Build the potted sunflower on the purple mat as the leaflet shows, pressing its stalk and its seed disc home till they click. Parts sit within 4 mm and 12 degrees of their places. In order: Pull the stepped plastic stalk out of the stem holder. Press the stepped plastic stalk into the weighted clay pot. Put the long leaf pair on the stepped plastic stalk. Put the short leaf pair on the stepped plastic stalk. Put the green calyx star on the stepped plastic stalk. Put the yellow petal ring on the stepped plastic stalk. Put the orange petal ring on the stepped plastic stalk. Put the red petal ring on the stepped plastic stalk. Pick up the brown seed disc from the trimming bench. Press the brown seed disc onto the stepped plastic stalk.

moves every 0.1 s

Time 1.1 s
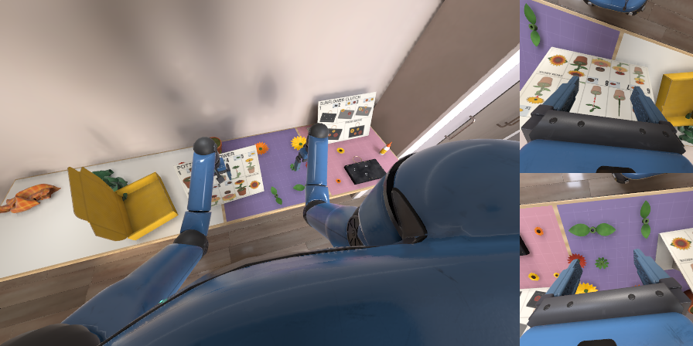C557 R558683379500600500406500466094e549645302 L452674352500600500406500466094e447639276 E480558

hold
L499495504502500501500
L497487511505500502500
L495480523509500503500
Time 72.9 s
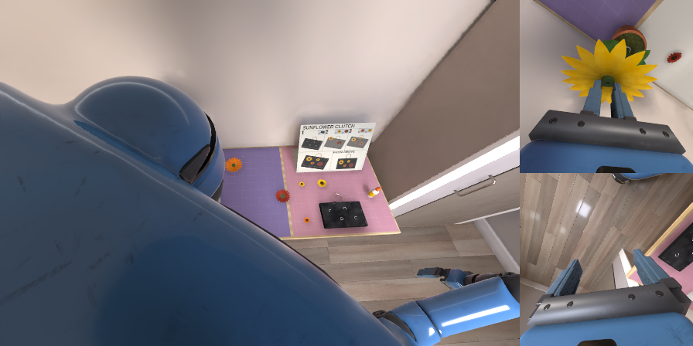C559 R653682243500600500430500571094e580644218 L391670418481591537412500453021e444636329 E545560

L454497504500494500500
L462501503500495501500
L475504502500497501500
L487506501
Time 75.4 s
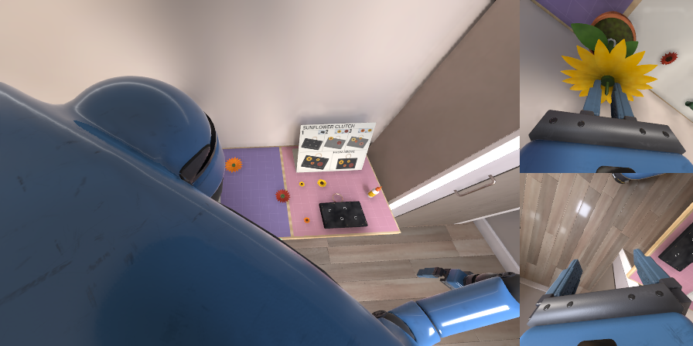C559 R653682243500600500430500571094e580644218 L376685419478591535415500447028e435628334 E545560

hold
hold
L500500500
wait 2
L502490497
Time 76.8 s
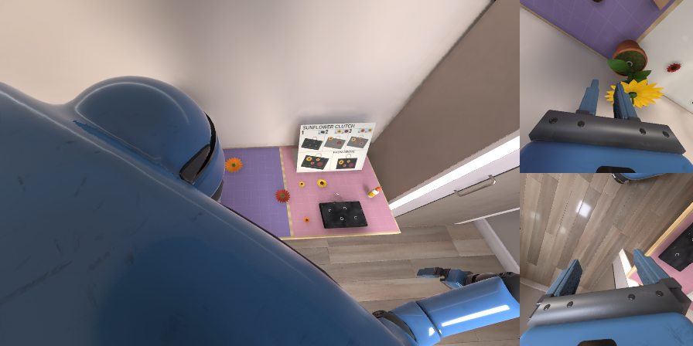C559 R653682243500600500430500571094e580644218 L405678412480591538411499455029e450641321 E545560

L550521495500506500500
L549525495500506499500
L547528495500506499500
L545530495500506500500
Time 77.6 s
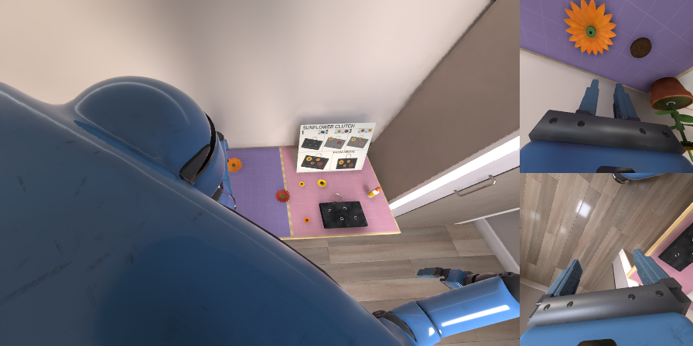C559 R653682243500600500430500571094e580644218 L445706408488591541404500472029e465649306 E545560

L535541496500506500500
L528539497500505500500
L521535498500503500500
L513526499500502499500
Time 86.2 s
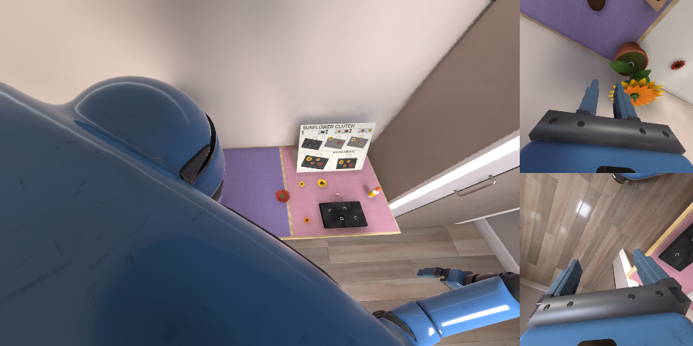C559 R653682243500600500430500571094e580644218 L408675408485591539407500464029e451643318 E545560

L553512487500511500500
L552513486500511500500
L552514486500511499500
L552515486500512499500
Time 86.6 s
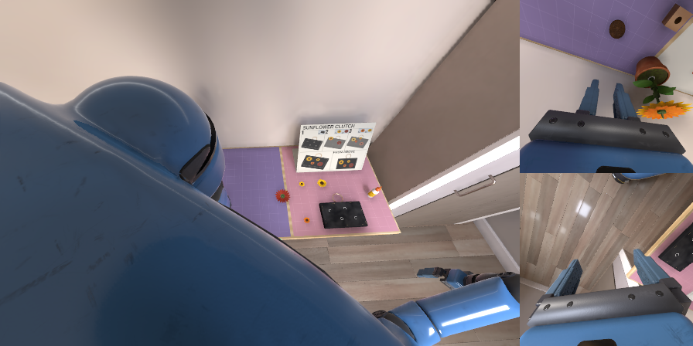C559 R653682243500600500430500571094e580644218 L431681402492591541402500480029e461649307 E545560

L552516485500512500500
L551516484499512500500
L550516483500512500500
L550517482500513499500
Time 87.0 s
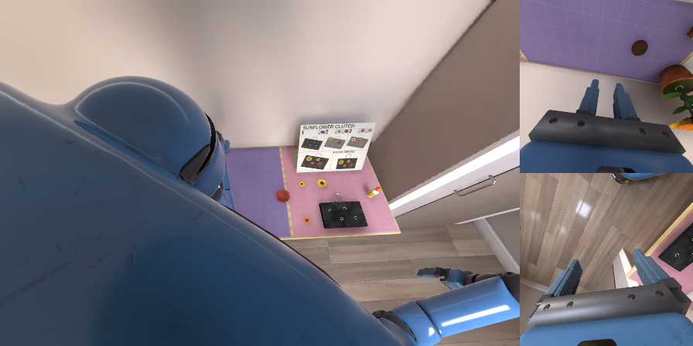C559 R653682243500600500430500571094e580644218 L454688394499591542400499499029e468651294 E545560

L549518481500513499500
L548517481500512500500
L549518480500512500500
L548518479500512499500
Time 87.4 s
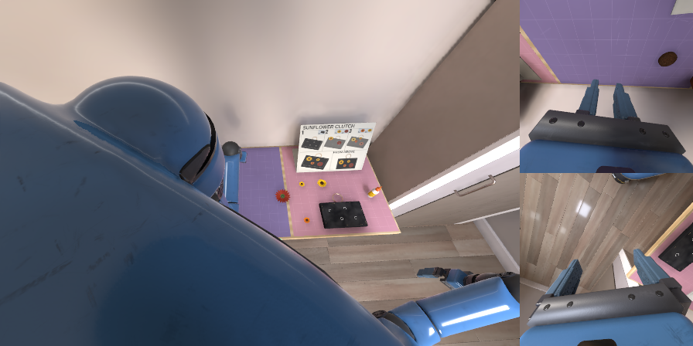C559 R653682243500600500430500571094e580644218 L476696385507591541402499517029e470652283 E545560

L547519478500512499500
L547519477500512499500
L546519476500512499500
L545520476500512500500
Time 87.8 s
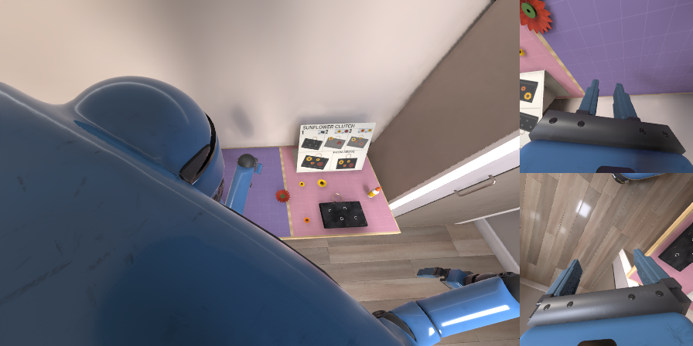C559 R653682243500600500430500571094e580644218 L496704375514591539406499535029e468652275 E545560

L545521475500511500500
L545521475500511499500
L545522474500511499500
L544522474500510499500
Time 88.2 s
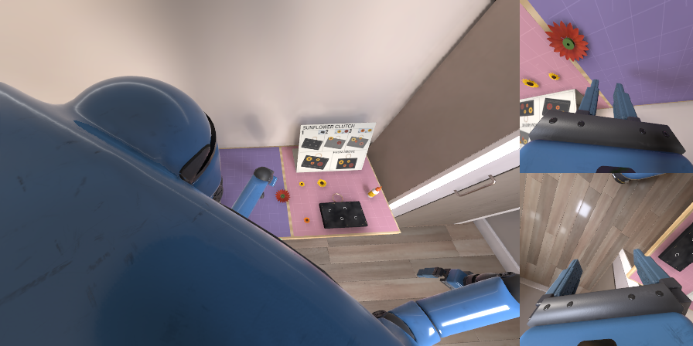C559 R653682243500600500430500571094e580644218 L516714363520591537413499550029e464651273 E545560

L542522474500509499500
L538521477499508499500
L532519480499507500500
L522516486500505500500
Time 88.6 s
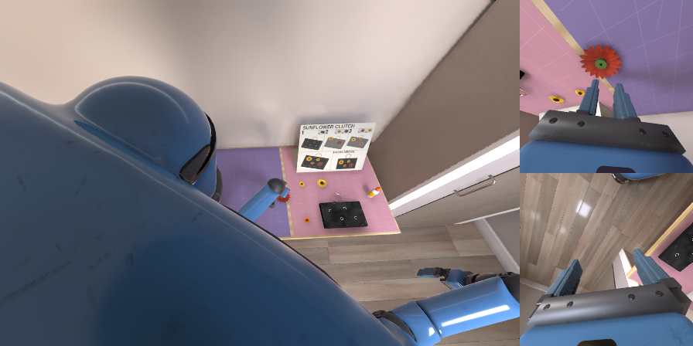C559 R653682243500600500430500571094e580644218 L531723353524591534420499559029e463651276 E545560

L513512493500503499500
L506505498
L501501499
hold
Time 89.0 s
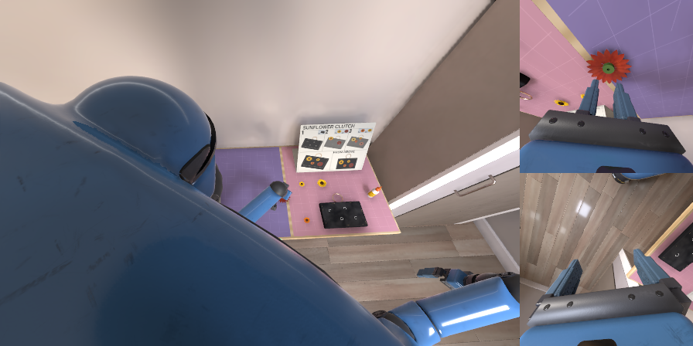C559 R653682243500600500430500571094e580644218 L534725352525591534421500561029e464652278 E545560

hold
hold
L502508502
L503516504
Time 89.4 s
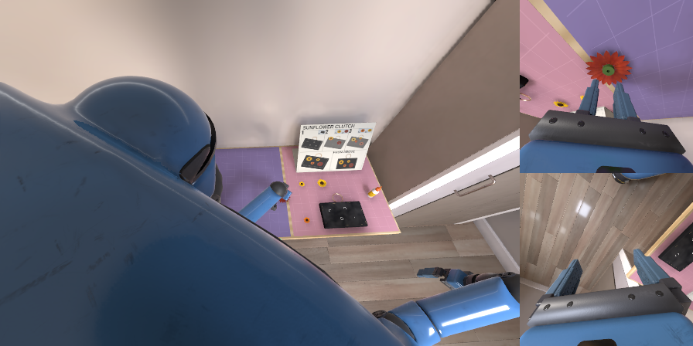C559 R653682243500600500430500571094e580644218 L534728352525591534421500561029e464652278 E545560

L503518504
L502516502
L500513501
L499509500
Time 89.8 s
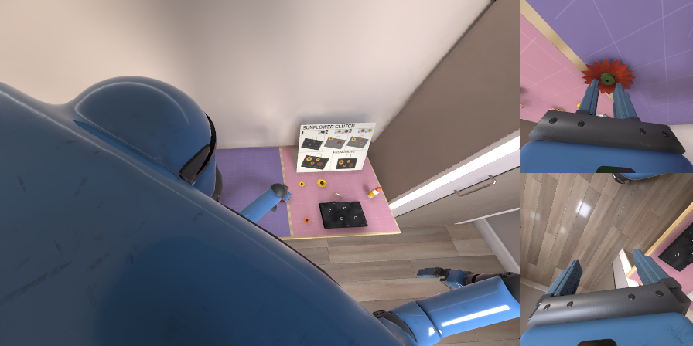C559 R653682243500600500430500571094e580644218 L535735353525591533421500561029e467652281 E545560

L500504499
hold
L500500500
L500500500500501500471
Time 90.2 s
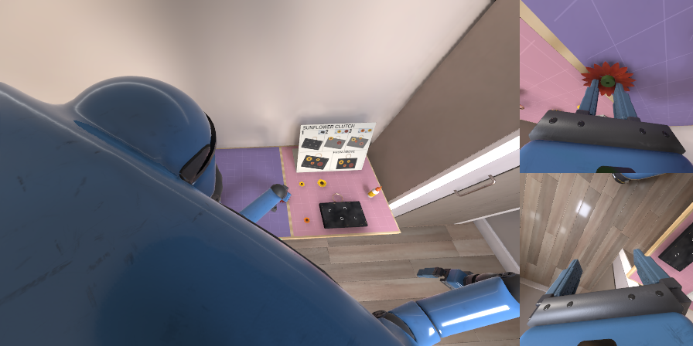C559 R653682243500600500430500571094e580644218 L535735353525591534421500561029e467652281 E545560

hold
hold
hold
hold
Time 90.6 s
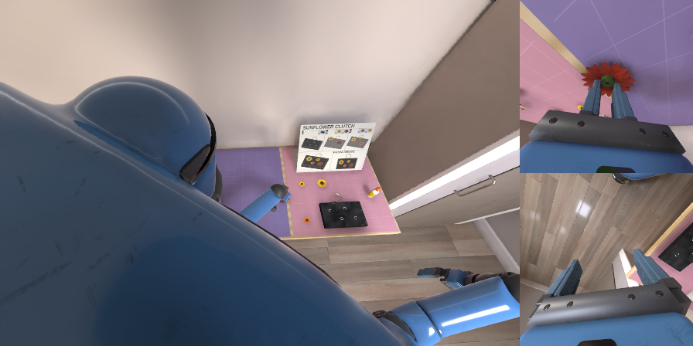C559 R653682243500600500430500571094e580644218 L535735353526591533421500561023e467652281 E545560

hold
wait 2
L500491500
L499480501500499500500
L494472504500498500500
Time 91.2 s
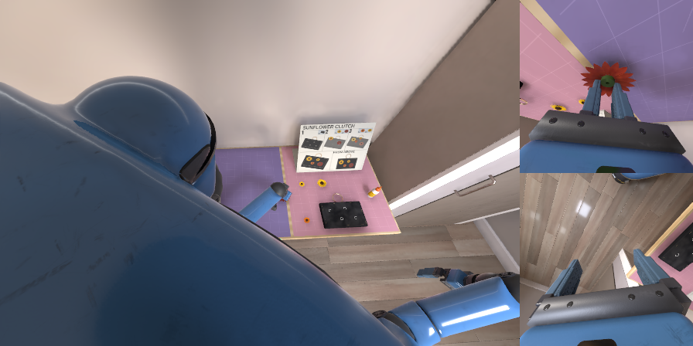C559 R653682243500600500430500571094e580644218 L534730353525591534421500561023e466652280 E545560

L487469508500497500500
L477468515500495500500
L467470522500493500500
L462472526500492500500
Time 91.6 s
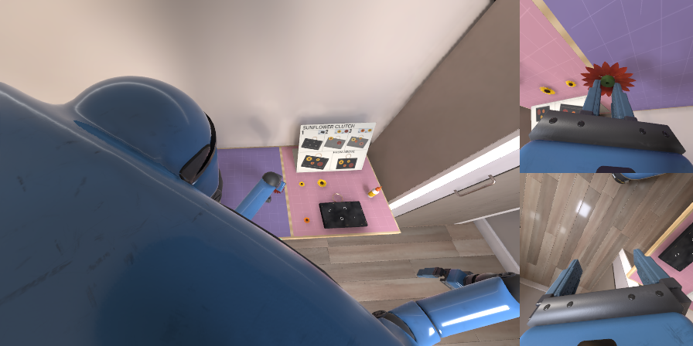C559 R653682243500600500430500571094e580644218 L523716361523591535416501554023e464651276 E545560

L460474526500492500500
L459477526500492501500
L458478526500491501500
L457479526500490501500
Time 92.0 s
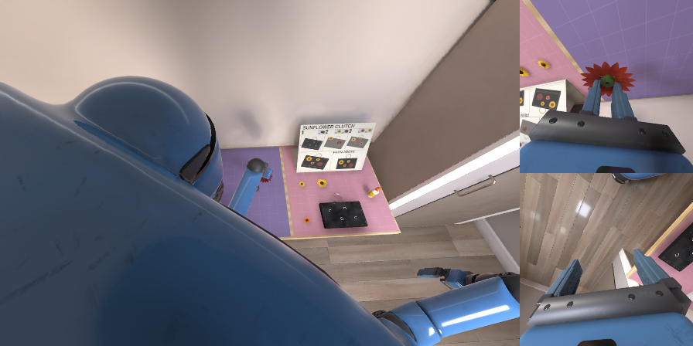C559 R653682243500600500430500571094e580644218 L505705372519591538410501543023e466651275 E545560

L456480526501490501500
L455480526501491501500
L455481525500491501500
L454482525500490500500
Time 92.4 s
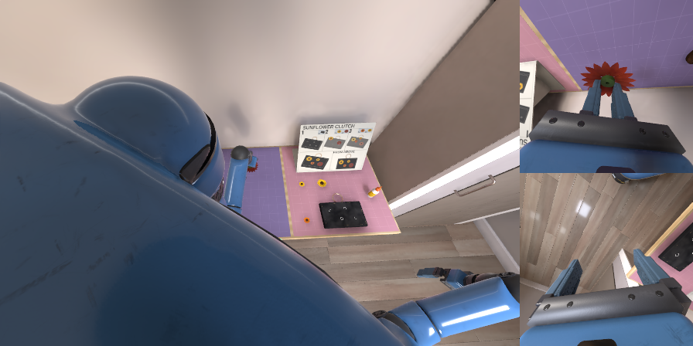C559 R653682243500600500430500571094e580644218 L485697384513591540405500530023e469652280 E545560

L453483524500489500500
L453483523500489501500
L453483522500490501500
L452483521500490501500
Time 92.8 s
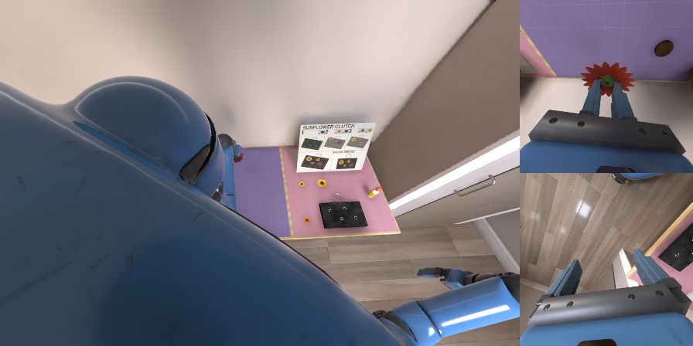C559 R653682243500600500430500571094e580644218 L464689394507591542401500515023e469652290 E545560

L451484520500490501500
L451484520500490501500
L451484519500490500500
L451485517500490500500
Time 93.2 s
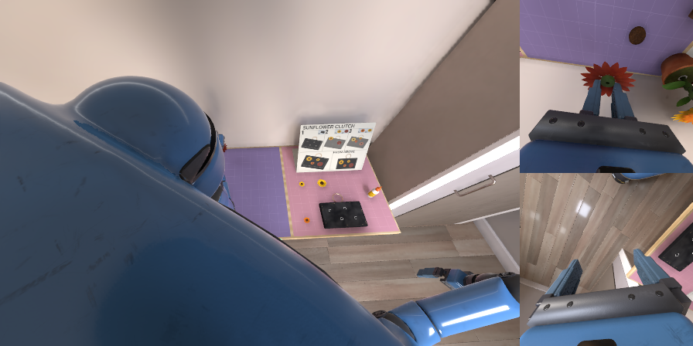C559 R653682243500600500430500571094e580644218 L443682402500591542400500499023e465650302 E545560

L451486516500490501500
L450486516500490501500
L449486515500490500500
L449487514500491500500
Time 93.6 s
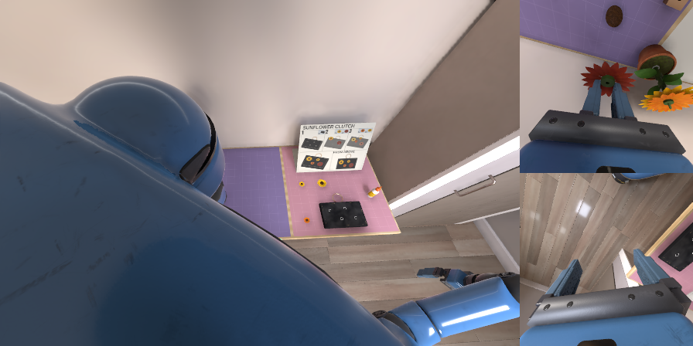C559 R653682243500600500430500571094e580644218 L420676409494591541401500484023e457646314 E545560

L449488513500491501500
L449488512500491501500
L449489512500492500500
L449490511500492500500
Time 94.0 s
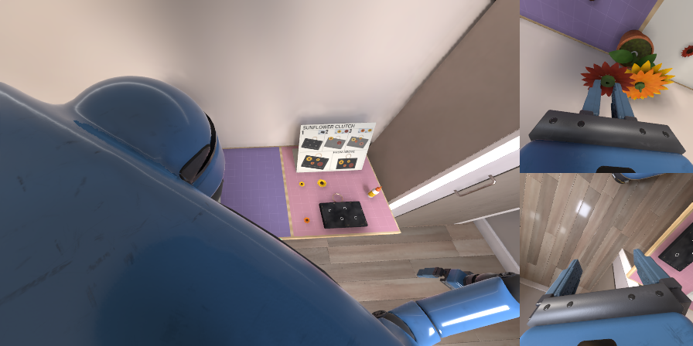C559 R653682243500600500430500571094e580644218 L397671415489591540404500472023e446639324 E545560

L449492510500492501500
L454495508500494501500
L461498507501495501500
L474503505501496500500
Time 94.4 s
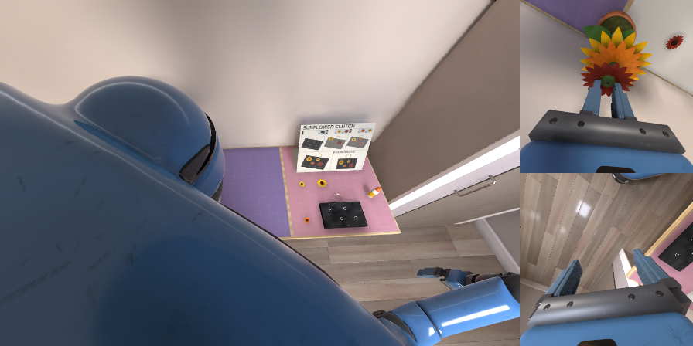C559 R653682243500600500430500571094e580644218 L379670419484591539407500463023e435630332 E545560

L486506503500498500500
L494504501500499501500
hold
hold
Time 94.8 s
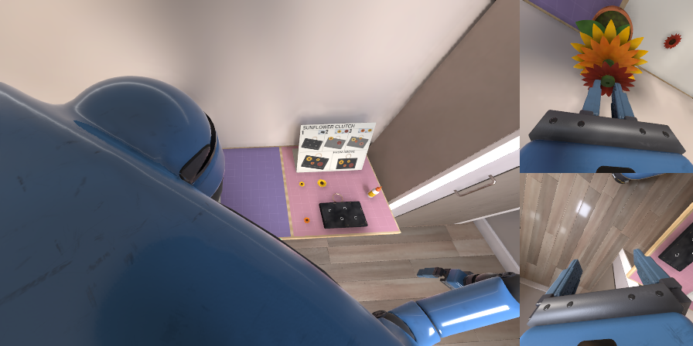C559 R653682243500600500430500571094e580644218 L376672419483591539408499462023e433628333 E545560

hold
hold
L501507501
L501513502
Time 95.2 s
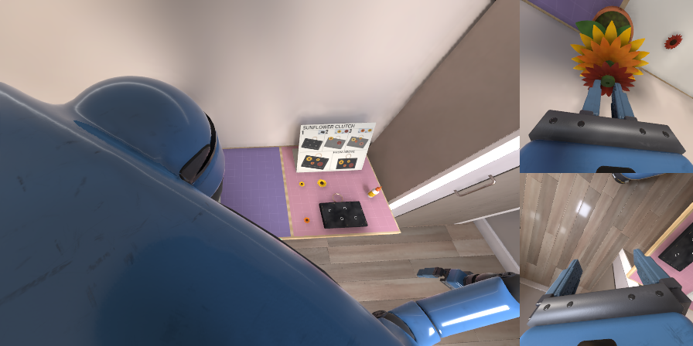C559 R653682243500600500430500571094e580644218 L376674420484591539408499462023e433628333 E545560

L501514501
L500510500
L500506499
hold
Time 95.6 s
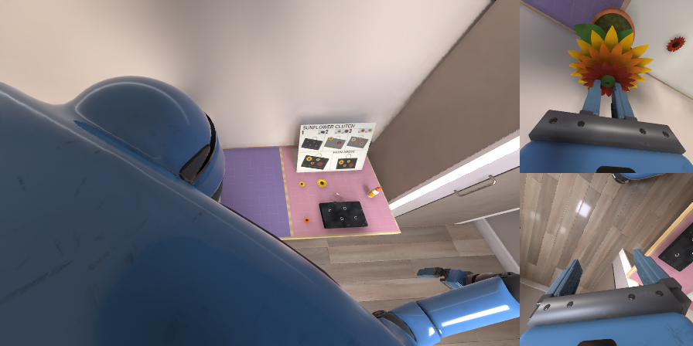C559 R653682243500600500430500571094e580644218 L376678420483591539408499462023e433628333 E545560

hold
hold
L500506500
L500510500
L500507500
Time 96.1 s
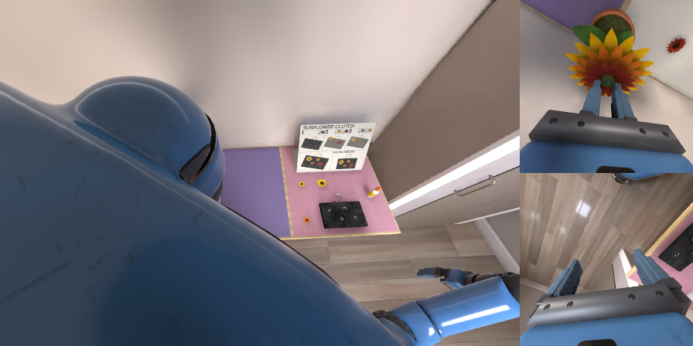C559 R653682243500600500430500571094e580644218 L376680420484591539408499462023e433628333 E545560

L500502500500500500510
hold
hold
hold
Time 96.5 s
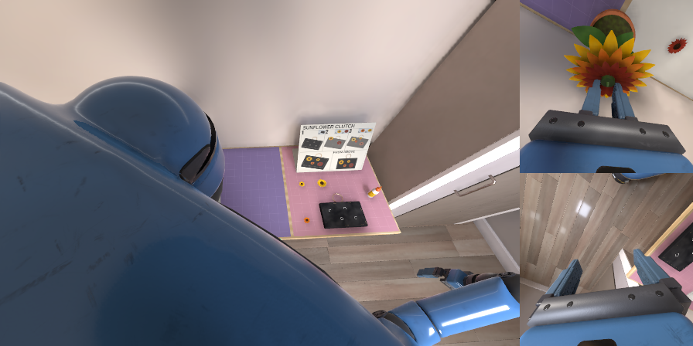C559 R653682243500600500430500571094e580644218 L376681420483591539408499462031e433628333 E545560

hold
hold
hold
hold
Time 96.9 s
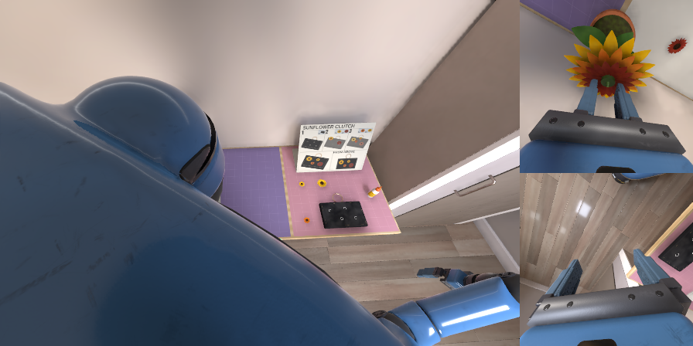C559 R653682243500600500430500571094e580644218 L376680420484591539408499462033e433628333 E545560

L502491496
L505482492500499500531
L513478488501496500500
L523478485502493501500
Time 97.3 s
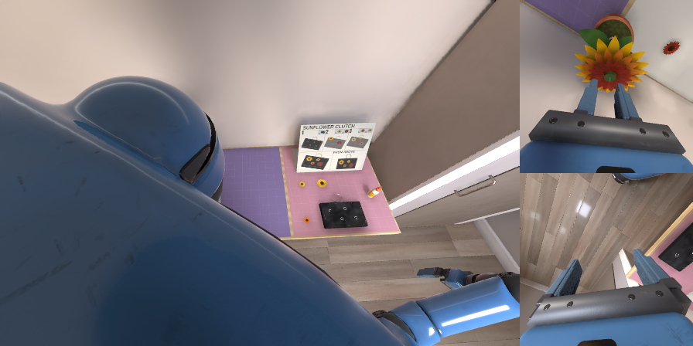C559 R653682243500600500430500571094e580644218 L381673416482590539409500458033e436632330 E545560

L534488484503490502500
L543500485504487502500
L544513486504486502500
L540523487504485503500
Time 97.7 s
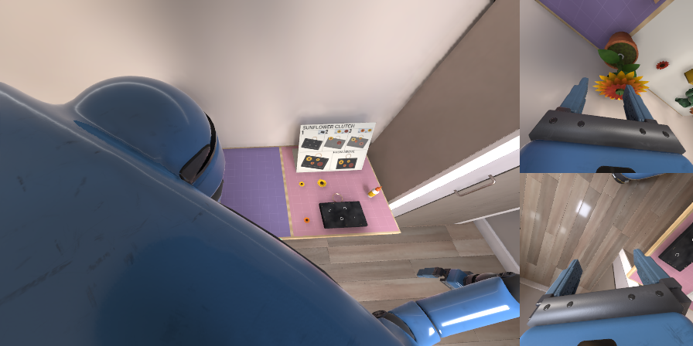C559 R653682243500600500430500571094e580644218 L398675409471587540419500441064e450642319 E545560

L535530489505484503500
L531535490505484503500
L528539491504484504500
L525540491503483504500
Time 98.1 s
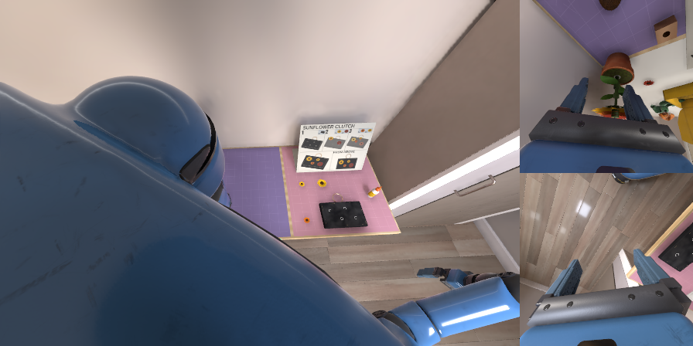C559 R653682243500600500430500571094e580644218 L412691404456582536437500423064e461648308 E545560

L523542492503484504500
L522544493503484505500
L520545492503485505500
L517544493503486504500
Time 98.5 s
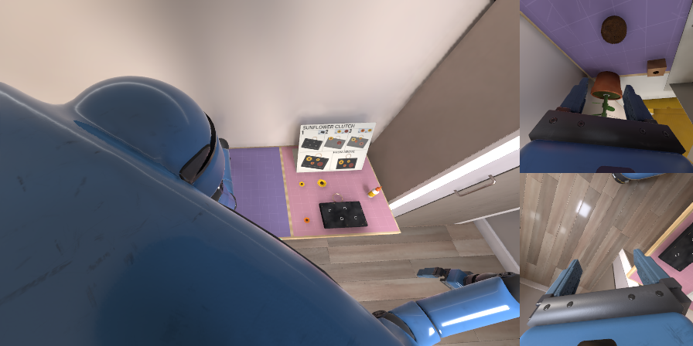C559 R653682243500600500430500571094e580644218 L421710401442577527457500410064e466649307 E545560

L513540494502488503500
L509534496502491502500
L505525497501494501500
L503515499500496501500
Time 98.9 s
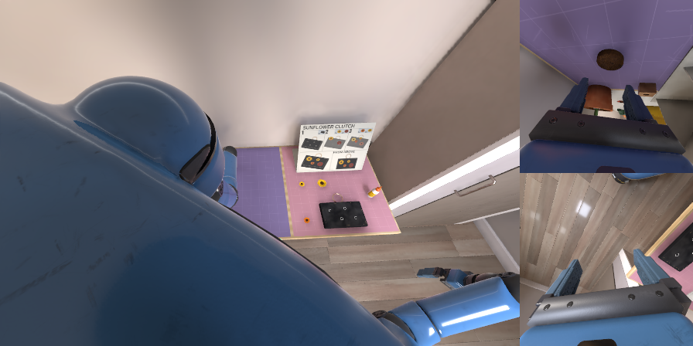C559 R653682243500600500430500571094e580644218 L424724399437574521469500405064e467647314 E545560

L501507500
hold
hold
hold
hold
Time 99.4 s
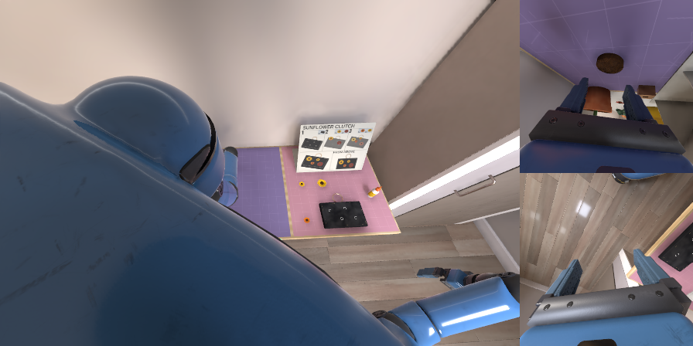C559 R653682243500600500430500571094e580644218 L424725399436574520470500405064e467646316 E545560

L497508500
L495516501
L495517502
L497516501
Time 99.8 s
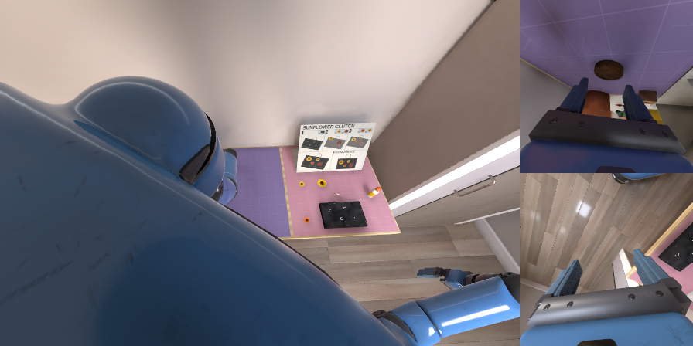C559 R653682243500600500430500571094e580644218 L423730400436574520470500405064e466644321 E545560

L499513500
L500509500
L501505500501500499500
hold
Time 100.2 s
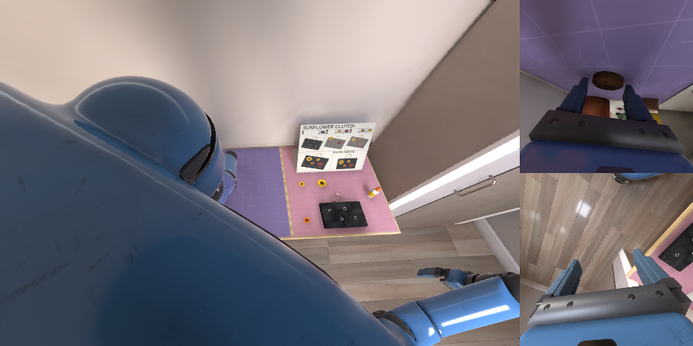C559 R653682243500600500430500571094e580644218 L422735400437574521470501405064e466642325 E545560

L500500499500500500500
hold
L500500500500500500460
L500500500500500500460
L500500500500500500460
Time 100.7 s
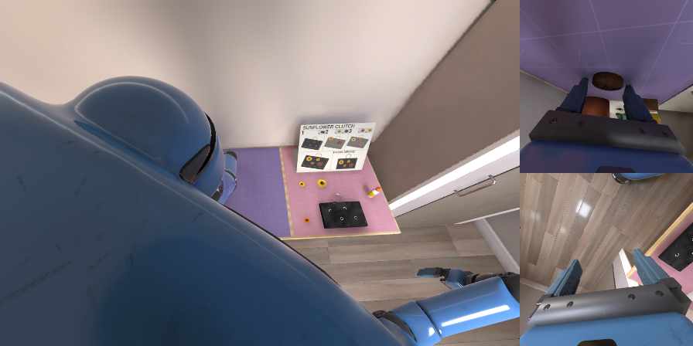C559 R653682243500600500430500571094e580644218 L423735400437574521470501405061e466642325 E545560

hold
L500499500500500500460
L500499500500500500490
L500500500500500500490
L500500500500500500490
hold
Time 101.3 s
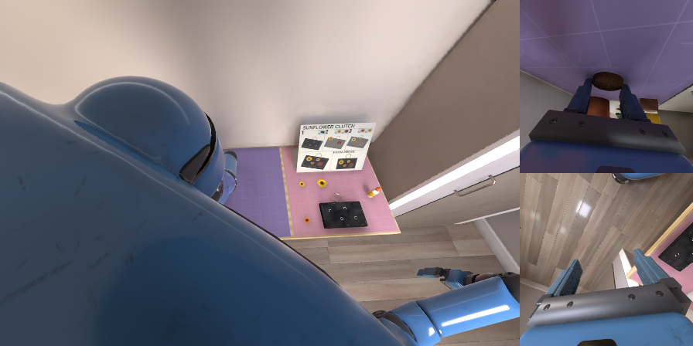C559 R653682243500600500430500571094e580644218 L423735400437574521470501405051e466642325 E545560

hold
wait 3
L500490500
L499479500
L499469500500501500500
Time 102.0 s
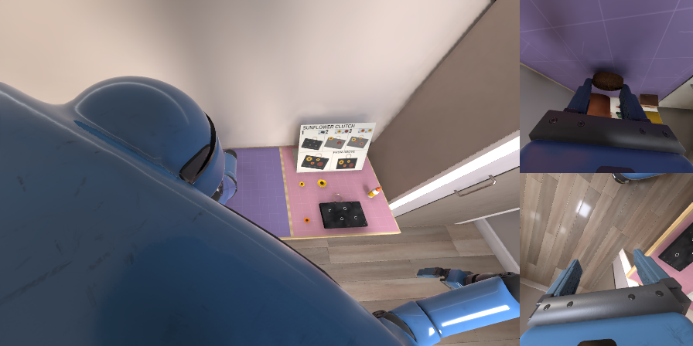C559 R653682242500600500430500571094e580644218 L423730400437575521470501405051e466644320 E545560

L497461500500502500500
L493454502500504500500
L490449504500505501500
L486448506500505501500
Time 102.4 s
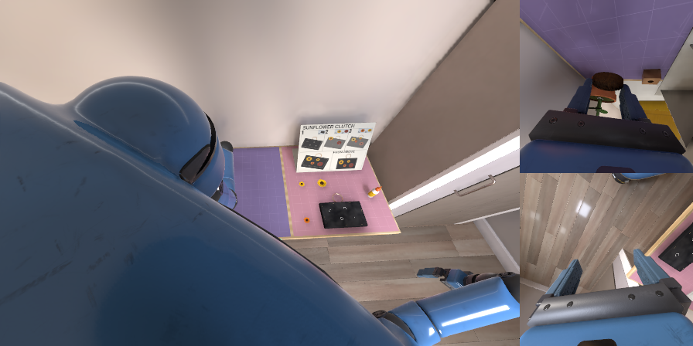C559 R653682243500600500430500571094e580644218 L420711401438575525464501407051e466648310 E545560

L483448507500506500500
L479450508500506500500
L477451509500506501500
L474452510500507501500
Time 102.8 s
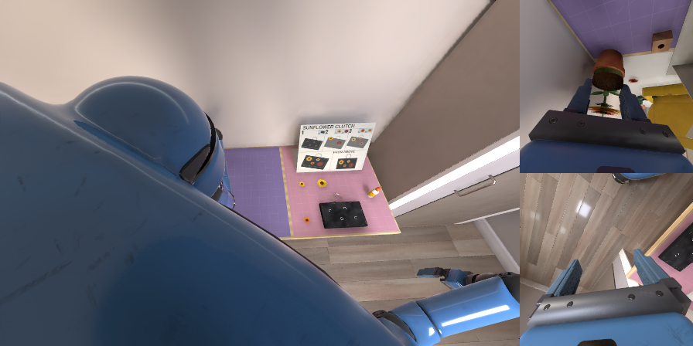C559 R653682243500600500430500571094e580644218 L412688404441575530455501411051e464648309 E545560

L472454511500507500500
L467459513500506500500
L463464514500506500500
L457474516500506500500
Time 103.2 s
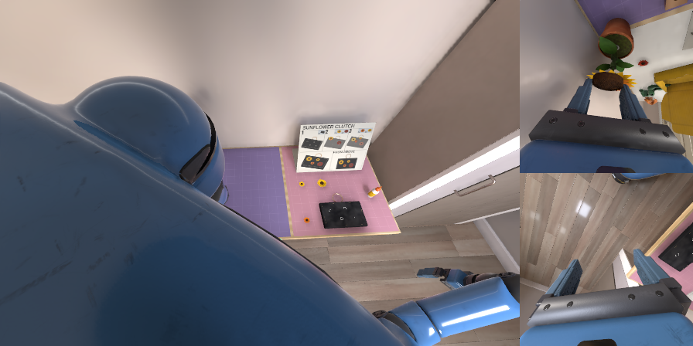C559 R653682243500600500430500571094e580644218 L397670410444575536446501416051e457645316 E545560

L454485517500506500500
L457498516501505500500
L464509513501504500500
L476512508
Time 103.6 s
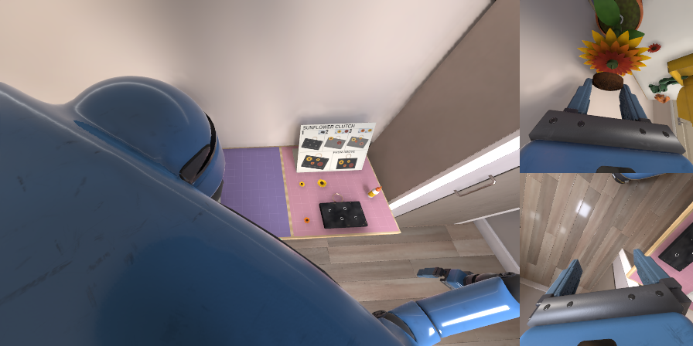C559 R653682243500600500430500571094e580644218 L379668417448575541440501420051e448639324 E545560

L487510504500501501500
L496507502
hold
hold
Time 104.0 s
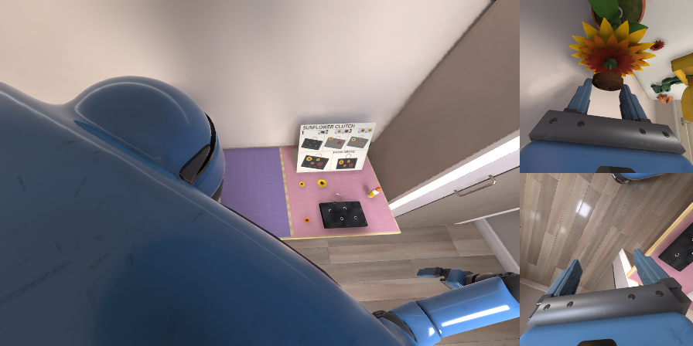C559 R653682243500600500430500571094e580644218 L375671419447574541439501421051e446638326 E545560

hold
hold
L499507500
L500514500
